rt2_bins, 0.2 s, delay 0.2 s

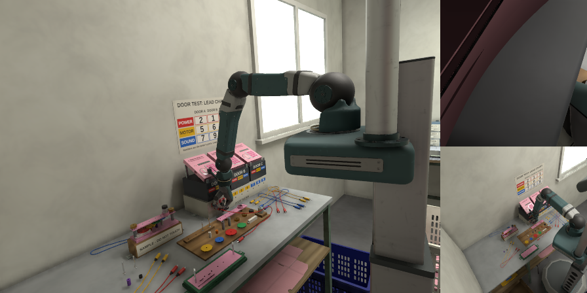R 578 -80 36, 34 53 -78, -28 -73 -62, 0, tips 18 36 106, 19 56 107, 6 46 63. Camera -76 733 527, 58 -79 -18, -81 -57 -10

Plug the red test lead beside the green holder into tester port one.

0 130 126 127 125 121 128 255 128 128 128 128 128 128 128 128 128
